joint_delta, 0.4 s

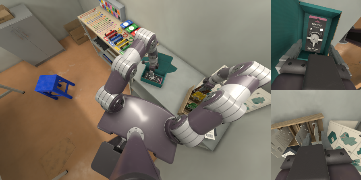R joints 24 51 17 75 -3 36 -100, 496 -391 175, 0 -3 -100, 98 -19 0, 35. L joints -12 59 8 85 -153 -27 78, 509 48 138, 2 -21 -98, -100 0 -2, 94. Torso joints 906. Base. Camera -5 20 895, 33 14 -93, 39 -92 0

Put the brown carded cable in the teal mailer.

R500498500502500500500465 L523484514505577483400500 B500500500
